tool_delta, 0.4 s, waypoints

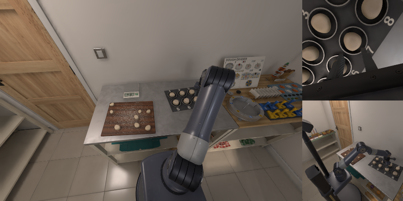R 407 617 616, 9 99 12, 83 -1 -56, 40. Base. Head -10 48. Camera 707, 0 74 67, 100 0 0

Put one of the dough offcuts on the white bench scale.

R385405482500510501500 B500500500
